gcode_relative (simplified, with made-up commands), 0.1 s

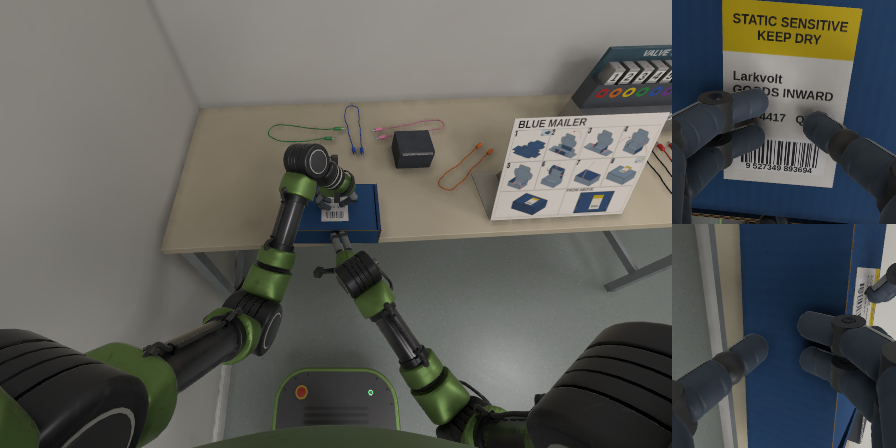R 489 -6 850, 86 20 -47, 46 11 88, 18, tips 0 -18 145, 12 17 147, -12 16 146. L 594 3 893, 21 5 -98, 1 -100 -5, 21, tips 0 20 144, 12 -18 145, -12 -18 145. Base. Head 0 58. Camera 101 0 1576, 53 0 -85, 0 -100 0

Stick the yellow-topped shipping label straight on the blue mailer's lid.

T1 G91 G1 X0.0 Y0.0 Z0.0 A0.0 B0.0 C0.0 S17.7
T2 G91 G1 X-6.6 Y-0.1 Z0.3 A0.0 B0.0 C0.0 S0.0
T2 M100 (index) 0.0 -1.4 0.2
